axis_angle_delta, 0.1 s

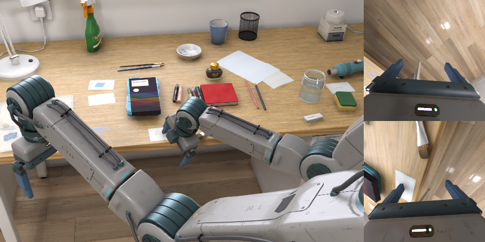R 704 -182 -12, 40 -15 -90, -84 32 -43, 110. L 724 240 194, 0 0 -100, 0 100 0, 110. Camera 111 604 874, 46 -63 -62, -80 -59 1

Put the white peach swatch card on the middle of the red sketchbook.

right position: -2.3 0.0 -0.2; rotation: 0.21 0.96 -0.18 0.5
left position: 0.0 0.0 0.0; rotation: 0.42 -0.91 0.00 0.1
